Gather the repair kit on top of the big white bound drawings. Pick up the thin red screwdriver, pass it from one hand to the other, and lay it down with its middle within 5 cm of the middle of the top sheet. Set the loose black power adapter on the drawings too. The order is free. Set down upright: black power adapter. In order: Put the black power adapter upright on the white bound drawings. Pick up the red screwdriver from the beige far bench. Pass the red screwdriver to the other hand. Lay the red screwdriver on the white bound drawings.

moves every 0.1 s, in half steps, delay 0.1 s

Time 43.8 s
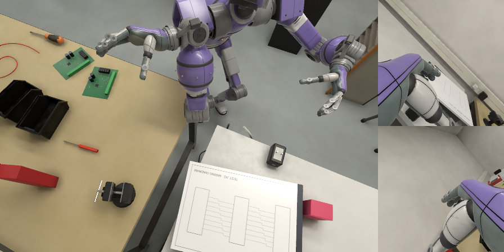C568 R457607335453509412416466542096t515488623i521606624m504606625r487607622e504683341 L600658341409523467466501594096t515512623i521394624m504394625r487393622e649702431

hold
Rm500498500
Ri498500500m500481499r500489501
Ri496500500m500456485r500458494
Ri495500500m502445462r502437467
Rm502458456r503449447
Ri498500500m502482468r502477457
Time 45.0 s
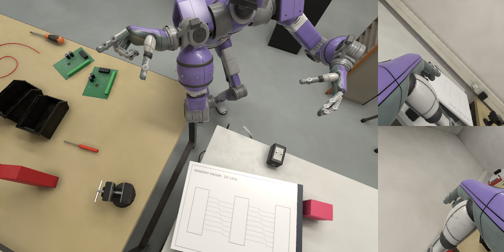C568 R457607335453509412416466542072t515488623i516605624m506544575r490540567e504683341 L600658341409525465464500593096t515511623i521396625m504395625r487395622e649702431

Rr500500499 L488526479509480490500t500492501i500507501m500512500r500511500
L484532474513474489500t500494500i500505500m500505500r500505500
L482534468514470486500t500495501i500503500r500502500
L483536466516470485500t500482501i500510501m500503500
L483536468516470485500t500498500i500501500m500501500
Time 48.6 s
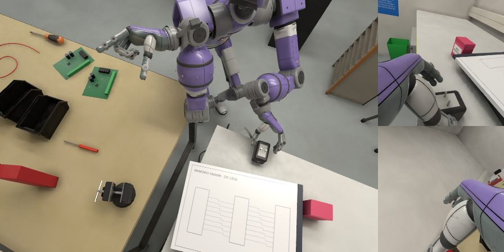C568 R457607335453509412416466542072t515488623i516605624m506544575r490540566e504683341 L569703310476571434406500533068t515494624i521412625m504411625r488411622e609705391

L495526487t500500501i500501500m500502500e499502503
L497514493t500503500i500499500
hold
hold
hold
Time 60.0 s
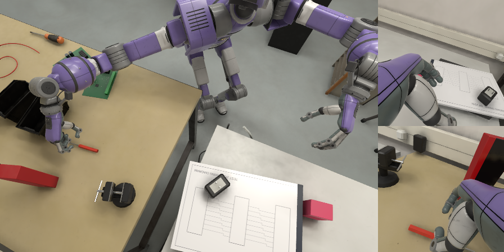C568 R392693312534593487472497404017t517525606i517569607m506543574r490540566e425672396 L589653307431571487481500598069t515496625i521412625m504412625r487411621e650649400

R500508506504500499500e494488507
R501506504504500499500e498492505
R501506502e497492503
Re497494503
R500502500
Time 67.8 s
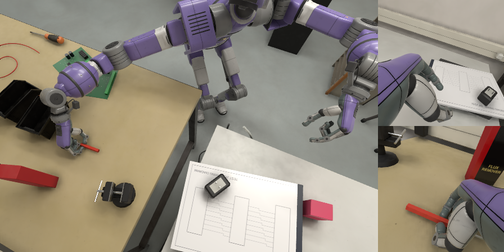C568 R392708313537593490473500404003t517533607i518557609m506543574r490540566e425674398 L589653307431571487481500598023t515481625i515428625m506457574r490459566e650650400

Rt501505497i501495496 Lt500499500m500499500
Rm500500497r500500497 Lt500494499i500503499m500500499r500500499
R500498500t500506497i501493497m500500497r500500497 Lt500497500i500501500m500500501r500499500
R497484499t500505498m500500497r500500497 Lt500496500i500504500m500501500
R499466498t500504498i501494498m500500497r500500497 Lt500501501i500498501m500500501r500500501
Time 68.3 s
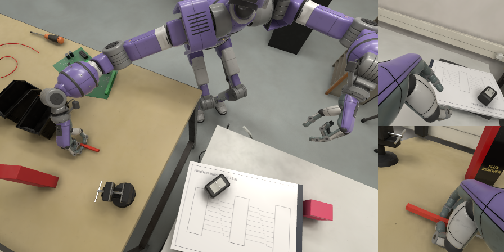C568 R392708313537593490473500404001t518534606i519557607m506544570r490540562e425673398 L589653307431571487481500598017t515476624i515431625m506456574r490460566e650650400

R502444499m500500497r500500497 Lt500500501
R506422500 Lt500501500
R521412498498498501500t500505497m500500497r500501498
R541408495496496500500
R562426494494496500500
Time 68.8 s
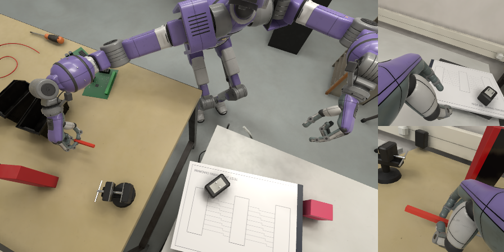C568 R395689312536593489473499404001t518534606i518557608m506544565r490541558e424669397 L589653307431571487481500598018t515477624i515430626m506456574r490460566e650650400

R583442492491494499500i501494496m500501498r500501498 Lt500499500
R597462491489492500500
R603480491487492501500e500524528
R605490490487492499500
R605494490489490498500
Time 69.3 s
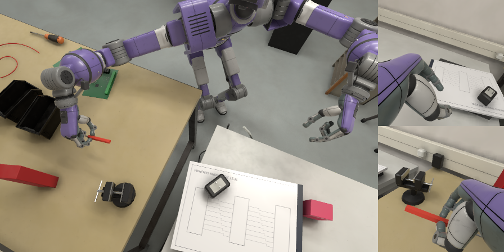C568 R419677310536592482479489403002t518534606i518557608m506545563r490542556e424675403 L589653307431571487481500598017t515476624i515430626m506456574r490460566e650650400

R605492488489490498500
R605494490489492498500
R607494489487492499500
R605492490487492499500
R605492490487492501500
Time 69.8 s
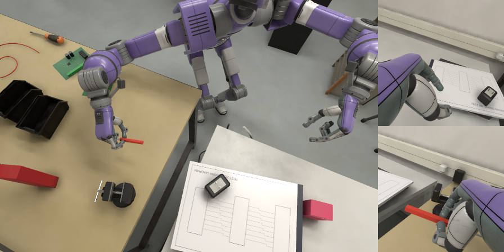C568 R448675306537589474486478403002t518534606i518557608m506545563r490542556e425679405 L589653307431571487481500598017t515476624i515430626m506456574r490460566e650650400

R608492491487492501500t500504498i501494497r500501500e498488490
R603492491489492498500
R605492490489490498500
R605492490487492501500
R607492489487492501500t500502499i501496498
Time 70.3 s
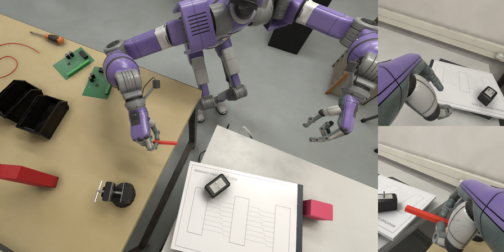C568 R477673303539586468494467406002t518534606i518557608m506545563r490543556e425674399 L589653307431571486481500598017t515476624i515430626m506456574r490460566e650649400

R605492490487492501500m500500501r500500501 L494500496497500499500
R605492490487492501500 L488500490493502498500
R603492491487492499500t500503498i501495497 L484500487491502499500
R608492491487492499500t500504498i501494497 L483500483491502499500
R603492491489492500500m500500499r500500499 L478502483491502499500
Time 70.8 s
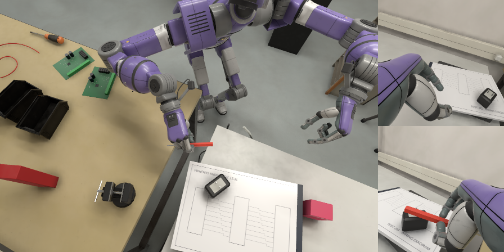C568 R506671300541582460501456410002t518534606i519557608m506545564r490543557e427659383 L586653305431571484482505598017t515476624i515430626m506456574r490460566e649650398

R603492489489492500500t500505497 L477504483491502499500
R603492489487492501500i501494496e553422424 L479508484491502499500
R603492491487492499500 L480510486493502498500
R603494491489494498500t500504498i501494497 L481512488496502500500
R597490491489494500500t500503498i501495497 L482512492496500500500
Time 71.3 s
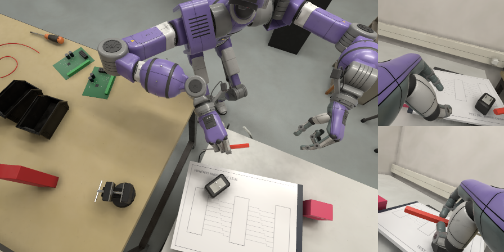C568 R535669297544577454507446416002t517534606i519556608m506545563r490543556e442637363 L580655301432571480484513598017t515476624i515430626m506456574r490460566e646652394

R584492491489494500500t500501499i501497499 L485512493
R572494492491494499500m500500502r500499502 L485512495
R557496493493496498500 L488510496
R548496497494496500500i500497498m500500503r500499502 L491510499
R529496498r500500502 L496506500
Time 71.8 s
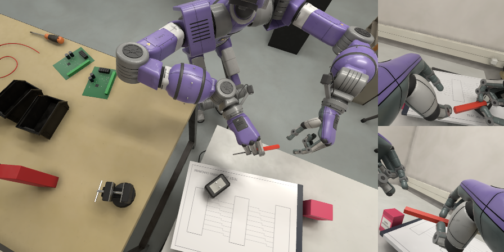C568 R555667295546573450511440421002t517534606i519557608m506545565r490542558e458631352 L577658299432570479484514598017t515476624i515430626m506456574r490460566e644654393

hold
R500500500
hold
L498502501i500501500
L487512499t500499500i500502500
L475524497499500503500
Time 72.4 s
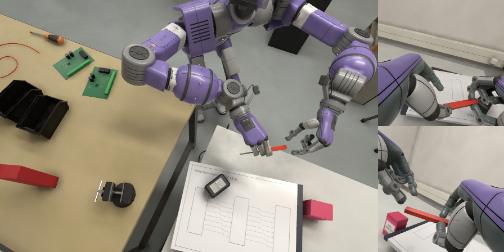C568 R558666295546573450512439422002t517534606i518557608m506544566r490542559e460630351 L576659299432570479484514598017t515476624i515430626m506456574r490460566e644655392

L473528495e493510494
L477526496501498502500e493506494
L486514497
hold
hold
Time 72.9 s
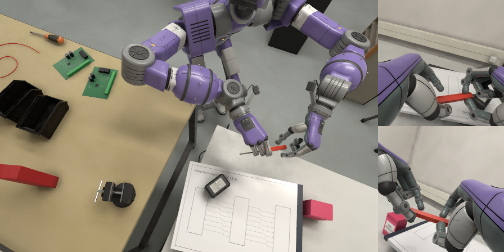C568 R558666295546573450512439422002t517534606i518557608m506544566r490542559e460630351 L570664298431569478483514598016t515475624i515432626m506456574r490460566e642656391

hold
Lt500495500i500506500
hold
Lt500495500i500506500
Lt500496500i501507500
Lt500496500i501506500
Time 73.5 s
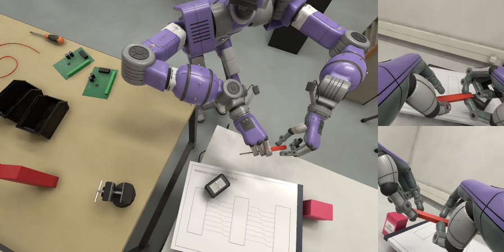C568 R558666295546573450512439422002t517534606i518557608m506544566r490542559e460630351 L570664298431569478483514598007t515469624i516439626m506456574r490460566e642656391

Lt500496500i501507500
Lt500495500i500507500
Lt500498499i500503499
Lt501493498i501508497m500500499r500500499
Lt501487495i502512494m500500497r500500497
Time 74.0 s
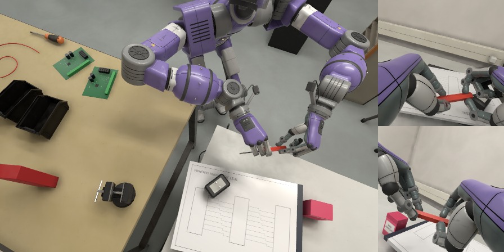C568 R558666295546573450512439422002t517534606i518557608m506544566r490542559e460630351 L570664298431569478483514598002t515468625i516444626m506456574r490460566e642656391

Lt501484495i502514494
Lt501485495m500500497r500500497
Li502514495m500500497r500500497
Lm500500497
Lm500500497r500500497
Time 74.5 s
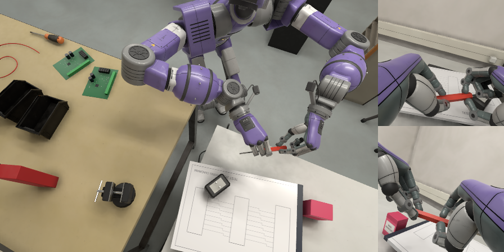C568 R558666295546573450512439422002t517534606i518557608m506544566r490542559e460630351 L570664298431569478483514598001t515466624i516444626m506456569r490460561e642656391

Ri500498499
Rt500501500i500499500 Lm500500497r500499497
Rt500499500i500501500
Rt500498500i500502500
Rt500497501i500503500 Lm500500497r500499498
Rt500497500i499503500
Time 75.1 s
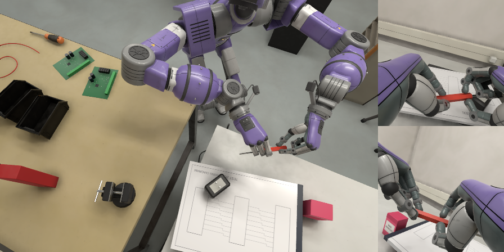C568 R558666295546573450512439422005t517532607i518559608m506545566r490542559e460630351 L570664298431569478483514598001t515466624i516444626m506456565r490458557e642656391

Rt500493500i499509499m500499503r500499502
Rt500492499i499509499m500499505r500499504
Rt499495500m500500505r500499505
Rm500500505r500499504
R491492504t500501500r500499503
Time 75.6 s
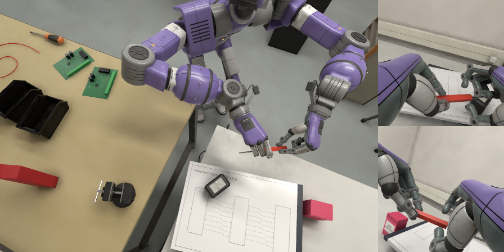C568 R558666295546573450512439422017t517524607i517569607m506544572r490541564e460630351 L570664298431569478483514598001t515466624i516444626m506456563r490458556e642656391

R472476511
R450464515503502497500
R431458516512504493500 L498500501
R426464509521504488500
R435480497526506484500
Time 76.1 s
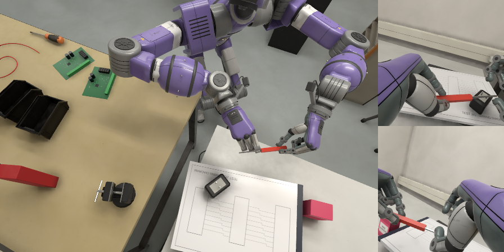C568 R544658298549575455507445417016t517525606i517569607m506544574r490540566e446632362 L570664298431569478483514598001t515466624i516444626m506456563r490458556e642657391

R444494489530508482500 L497506493501496502500
R448498488532508483500 L491516478501488504500
R446498488532508483500 L484528463503478503500
R446500488532508482500 L477538451506470504500
R448500488530508482500 L472546444506468504500
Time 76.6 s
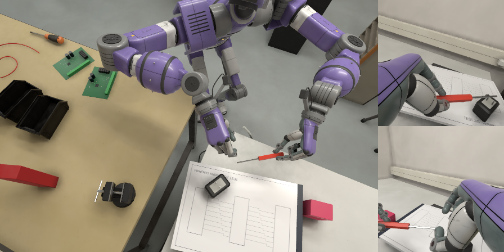C568 R529657296560576473494471404016t517525606i517569607m506544574r490540566e437638370 L567670291433568470469511595001t515466624i516444626m506456563r490458556e637659386

R450500487528508483500 L473548440506466504500
R455500489527506486500 L473546440506464504500
R463498493523504487500 L471546440508464505500e423510461
R470500494519504488500 L474550442506466504500e420508464
R474500493516504492500 L473554442505470502500
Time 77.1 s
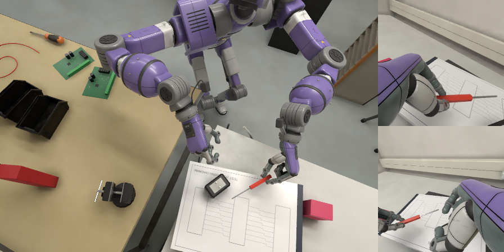C568 R518657294569571487486496401016t517525606i517569607m506544574r490540566e433642374 L560683274442568455441503581001t514466624i516444626m506456563r490458556e618663376

R483500496509504496500 L477556451503478503500
R493500498504502499500 L483552461501486502500e441504486
L489548472500492500500e453500490
L492538479e464506495
R500500500 L495528487
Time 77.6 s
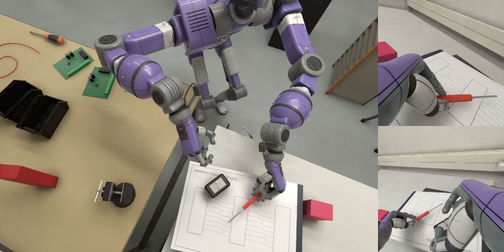C568 R516657293570570489484500401016t517525606i517569607m506544574r490540566e433642374 L555696264446568450432501573001t514466624i516444626m506456563r490458556e602665372

L498512494
hold
L500500500
hold
hold
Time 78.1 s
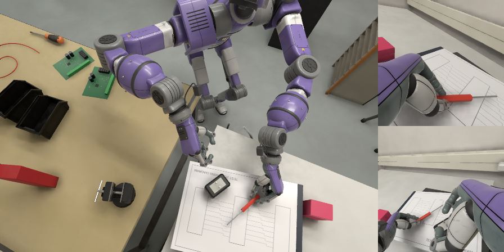C568 R516657293570571489485500401016t517525606i517569607m506544574r490540566e433642374 L555698263447568449432501573001t514466624i516444626m506456563r490458556e600666372

L498502501
L500506500
L500510500
L500512500t503486496m500499499r500499499
L500512500
L500512500
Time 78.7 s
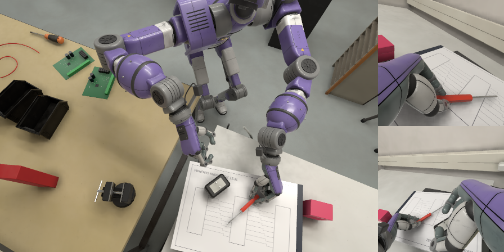C568 R516657293570571489485500401016t517525606i517569607m506544574r490540566e433642374 L555700263447568449432501573001t515466624i516444626m506455563r490457556e600667372

L500510500
L500498500
hold
hold
hold
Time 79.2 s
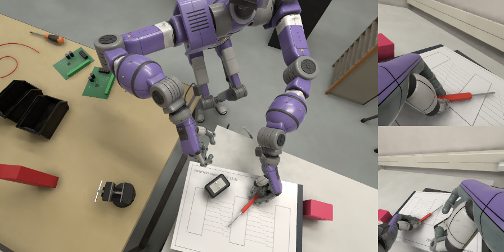C568 R516657293570571489485500401016t517525606i517569607m506544574r490540566e433642374 L555700263447568449432501573001t516466624i516444626m507455563r490457555e600667372

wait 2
Lt500493498i501508497
Lt501500500i500501500
Lt500501500i500499500
Lt500501500i500498500
Lt500502500i500498500
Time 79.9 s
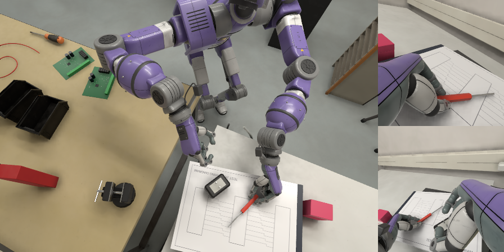C568 R516657293570571489485500401016t517525606i517569607m506544574r490540566e433642374 L555700263447568449432501573004t516468625i516443626m507455563r490457555e600667372

Lt500502500i499497500
Lt500508500i499490500m500501504r500502504
Lt500509500i499488500r500503506
Lt500506500m500501508r500502508
Lm500500505
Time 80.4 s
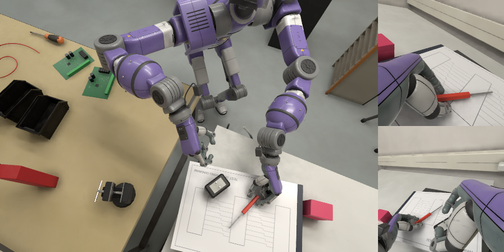C568 R516657293570571489485500401016t517525606i517569607m506544574r490540566e433642374 L555700263447568449432501573017t516476625i515432626m507456566r490459560e600667372

Lm500500504r500500504
Lt499500500m500500502r500500503
Lm500500502
Lm500500502
L503490501m500500502
L507472506
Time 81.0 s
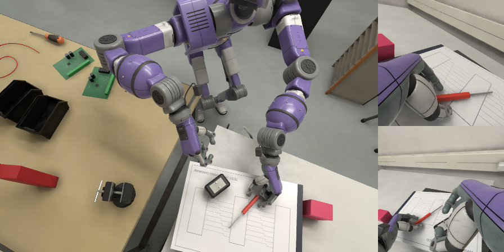C568 R516657293570571489485500401016t517525606i517569607m506544574r490540566e433642374 L555700263447568449432501573019t515477625i515429626m507456572r490460566e600667372

L515448511m500500502e533470502
L528430517e547458506
L542424525e560458511
L559428531e574464519
L570436533e576470525
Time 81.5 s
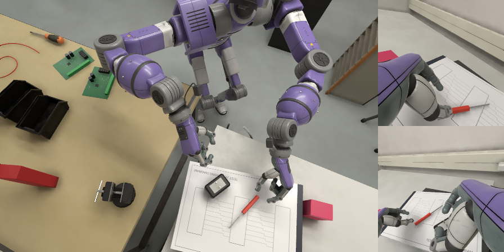C568 R516657293570570489485500401016t517525606i517569607m506544574r490540566e433642374 L563684268447568449432501573019t515477625i515429626m507457574r490460566e614658374

L577444533e573476530
L571454529e563480530
L563462525
L551468521
L539474517
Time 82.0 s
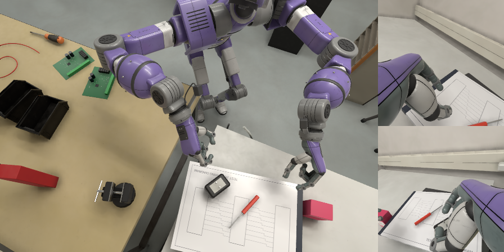C568 R516657293570571489485500401016t517525606i517569607m506544574r490540566e433642374 L581671276447568449432501573019t515477625i515429626m507457575r490460566e630653382

L526484512
hold
L502498499
hold
hold
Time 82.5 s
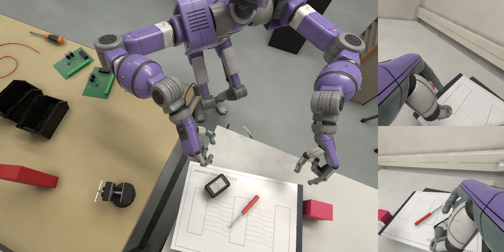C568 R516657293570571489485500401016t517525606i517569607m506544574r490540566e433642374 L586667278447568449432501573019t515477625i515429626m507457575r490460566e633652383

hold
hold
hold
hold
hold
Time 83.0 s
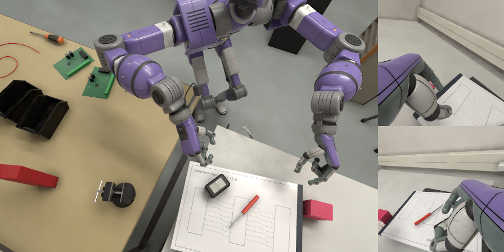C568 R516657293570571489485500401016t517525606i517569607m506544574r490540566e433642374 L586667278447568449432501573019t515477625i515429626m507457575r490460566e633652383

hold
hold
hold
hold
hold
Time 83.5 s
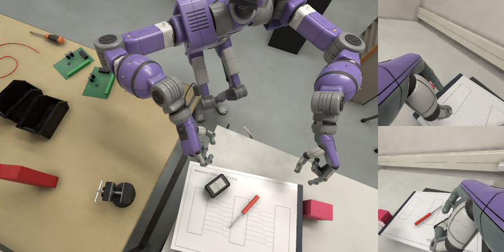C568 R516657293570571489485500401016t517525606i517569607m506544574r490540566e433642374 L586667278447568449432501573019t515477625i515429626m507457575r490460566e633652383

done
